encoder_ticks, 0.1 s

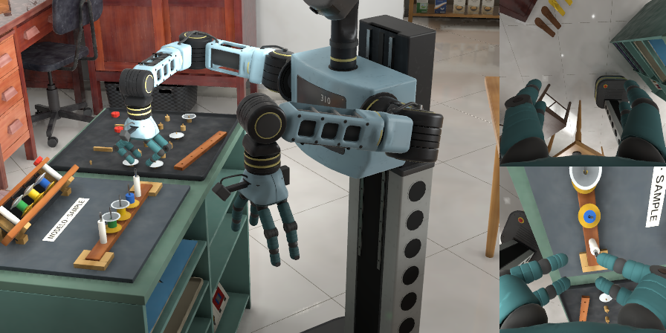R joints 101 68 -98 109 94 -90 92, 453 -300 118, 1 1 -100, 63 -78 0, 32, tips 19 -25 109, 19 24 109, -19 24 109, -19 -24 109. L joints 125 54 -111 68 -74 105 -77, 519 403 276, 0 0 -100, 0 -100 0, 112, tips 19 66 131, 19 -66 131, -19 -66 131, -19 66 131. Torso joints 605. Base. Camera 1094 1363 947, -45 -78 -43, -86 51 -2
3193,2818,935,3285,3121,1027,3092,32,19,-25,109,19,24,109,-19,24,109,-19,-24,109,3475,2658,783,2824,1207,3243,1171,112,19,66,131,19,-66,131,-19,-66,131,-19,66,131,605,0,0,2048

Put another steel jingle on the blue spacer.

3189,3010,940,3379,3094,1002,2985,33,19,-25,109,19,24,109,-19,24,109,-19,-25,109,3475,2658,783,2824,1206,3242,1171,112,19,66,131,19,-66,131,-19,-66,131,-19,66,131,605,0,0,2048
